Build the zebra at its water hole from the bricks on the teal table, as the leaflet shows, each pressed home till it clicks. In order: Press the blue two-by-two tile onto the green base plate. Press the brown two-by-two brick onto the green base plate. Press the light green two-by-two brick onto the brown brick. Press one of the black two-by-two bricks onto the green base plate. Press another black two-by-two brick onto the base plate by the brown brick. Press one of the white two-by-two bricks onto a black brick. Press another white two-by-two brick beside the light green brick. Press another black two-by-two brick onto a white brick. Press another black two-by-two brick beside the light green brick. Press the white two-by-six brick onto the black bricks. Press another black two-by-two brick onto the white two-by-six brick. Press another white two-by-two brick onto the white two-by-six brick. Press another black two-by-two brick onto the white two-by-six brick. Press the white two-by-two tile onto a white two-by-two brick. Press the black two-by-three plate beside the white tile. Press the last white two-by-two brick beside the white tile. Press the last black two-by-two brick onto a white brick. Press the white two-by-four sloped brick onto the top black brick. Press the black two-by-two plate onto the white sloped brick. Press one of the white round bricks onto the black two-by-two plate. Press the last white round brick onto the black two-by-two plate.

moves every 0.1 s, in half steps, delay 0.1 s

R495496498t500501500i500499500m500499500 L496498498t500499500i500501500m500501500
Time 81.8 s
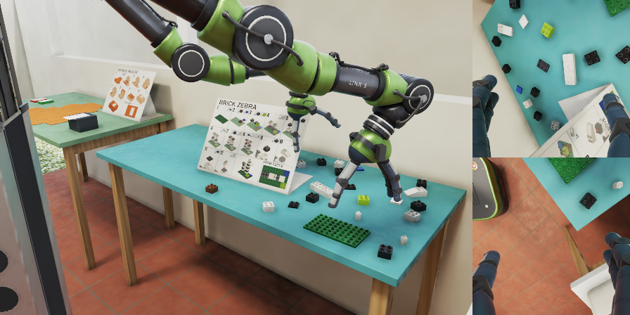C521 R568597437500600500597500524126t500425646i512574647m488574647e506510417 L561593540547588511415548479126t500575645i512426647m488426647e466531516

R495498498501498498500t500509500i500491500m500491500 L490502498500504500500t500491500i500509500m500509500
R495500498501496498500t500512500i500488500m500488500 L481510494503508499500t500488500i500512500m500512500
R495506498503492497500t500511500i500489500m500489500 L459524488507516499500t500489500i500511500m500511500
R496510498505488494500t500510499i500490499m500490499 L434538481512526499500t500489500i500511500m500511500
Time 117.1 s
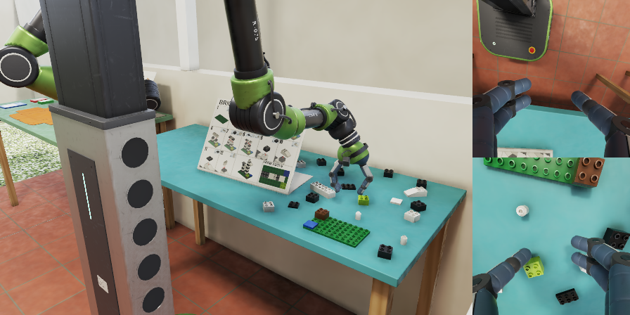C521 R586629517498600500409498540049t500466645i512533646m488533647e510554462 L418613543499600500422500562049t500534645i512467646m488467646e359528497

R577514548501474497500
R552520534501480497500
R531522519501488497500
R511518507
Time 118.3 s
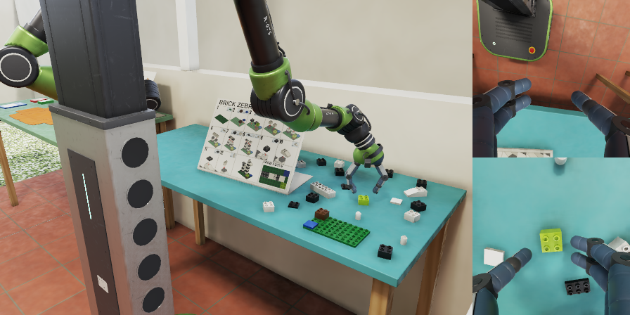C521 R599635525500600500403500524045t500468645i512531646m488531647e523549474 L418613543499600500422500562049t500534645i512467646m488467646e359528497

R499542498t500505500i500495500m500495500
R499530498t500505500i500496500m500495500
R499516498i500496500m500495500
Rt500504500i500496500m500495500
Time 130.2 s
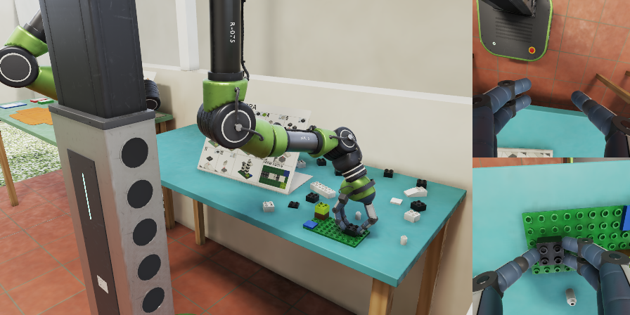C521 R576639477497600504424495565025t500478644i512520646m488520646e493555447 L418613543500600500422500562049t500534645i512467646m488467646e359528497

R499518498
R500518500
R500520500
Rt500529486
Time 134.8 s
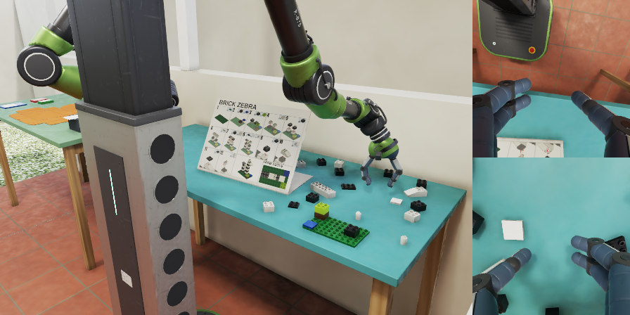C521 R618633538500600500410500544049t500466645i512532646m488533647e545543488 L434613549500600500422500562049t500534645i512467646m488467646e373529502

B557471500
B556472500
B552474500
B545477500
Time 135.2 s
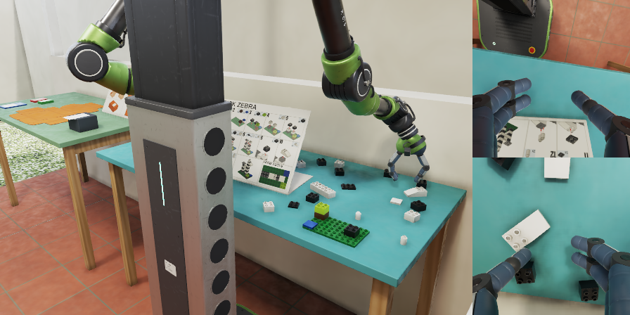C521 R644634547499600500410499544049t500466645i512532646m488533647e570543497 L460613559499600500422500562049t500534645i512467646m488467646e398528511

B536482500
B525487500
B513493500
hold
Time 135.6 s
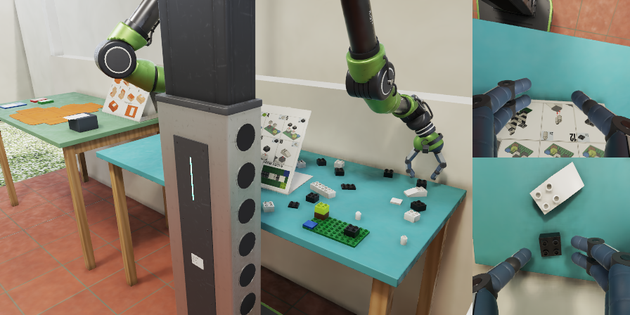C521 R659634553499600500410499544049t500466645i512532646m488533647e586544503 L475613564499600499422500562049t500534645i512467646m488467646e414528517

hold
hold
hold
hold
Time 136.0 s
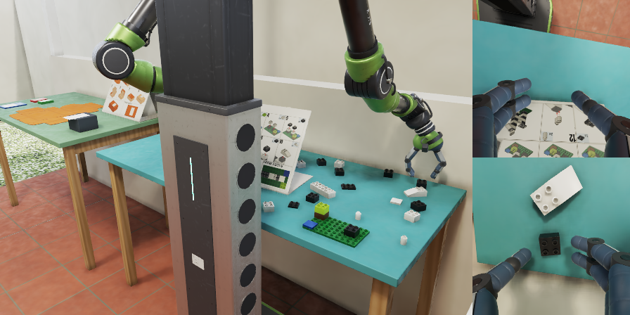C521 R658633552500600500410500544049t500466645i512532646m488533647e587544503 L473613564500600500422500562049t500534645i512467646m488467646e415528517

hold
hold
hold
hold
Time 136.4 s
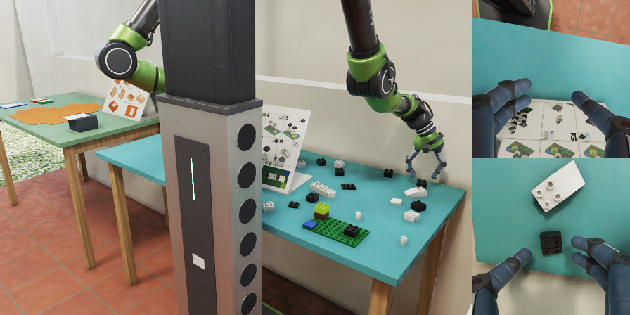C521 R659634553499600500410499544049t500466645i512532646m488533647e588543504 L475613564499600500422500562049t500534645i512467646m488467646e416528517

hold
hold
hold
R503512501
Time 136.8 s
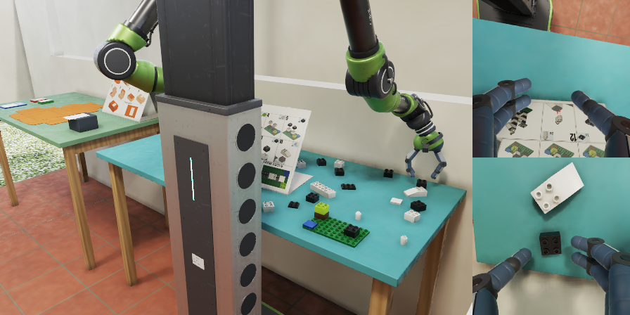C521 R658634553500600500410500544049t500466645i512532646m488533647e588543504 L474613564500600500422500562049t500534645i512467646m488467646e415528517

R505524504
R504522502
hold
hold
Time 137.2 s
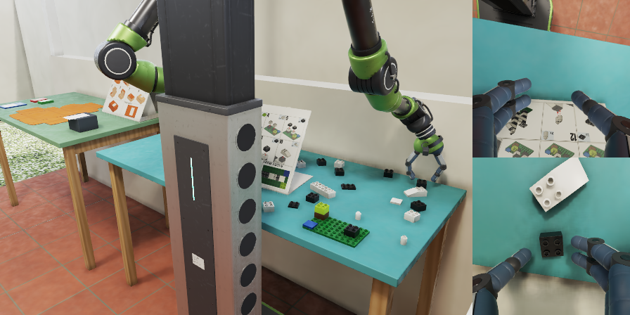C521 R659637553500600500410500544049t500466645i512532646m488533647e590541506 L474613564499600500422500562049t500534645i512467646m488467646e415528517

hold
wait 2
R500514500t500505500i500495500m500495500
R500528500
R500526500t500505500m500495500
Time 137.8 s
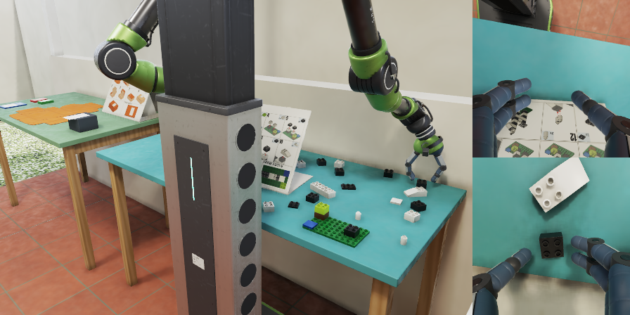C521 R659637553500600500410500544049t500466645i512532646m488533647e590541507 L474613564499600500422500562049t500534645i512467646m488467646e415528517

Rt500505500i500495500m500495500
Rt500505500i500495500m500495500
Rt500505500m500495500
Rt500505500i500495500m500495500
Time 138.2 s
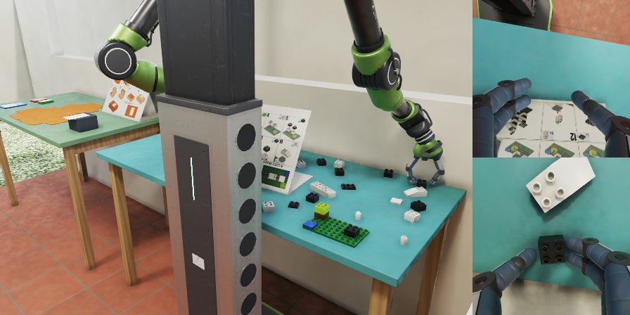C521 R659641553499600500410500544037t500473645i512527646m488526647e593539509 L474613564499600500422500562049t500534645i512467646m488467646e415528517

R499500498t500505500i500495500m500495500
Rt500499500m500498500
Rt500506498i500496499m500495499
Rt500519492i500487495m500486495
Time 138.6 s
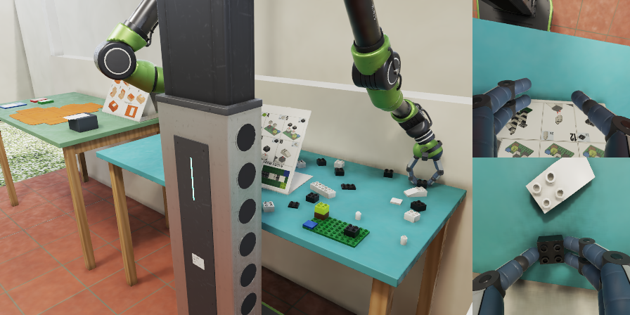C521 R659641553500600500410500544029t500477646i512522647m488522647e593538509 L474613564499600500422500562049t500534645i512467646m488467646e415528517

Rt500530486i500479492m500477491
R499494498t500531484i500476490m500475489
R499482498t500530485
R491470496500496500500t500529486
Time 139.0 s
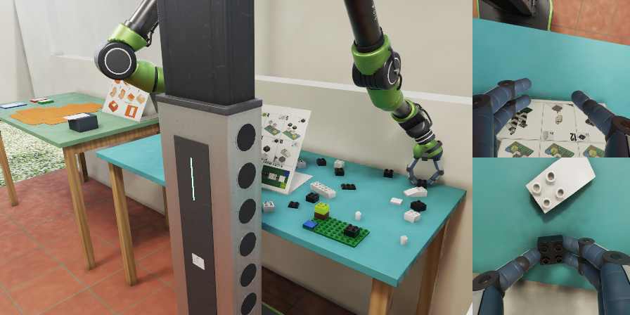C521 R659641553500600500410500544025t500479644i512522646m488521647e593538509 L474613564499600500422500562049t500534645i512467646m488467646e415528517

R477458493500486500500
R457458487501474502500i500475490
R434466482501464502500
R420478477502458503500
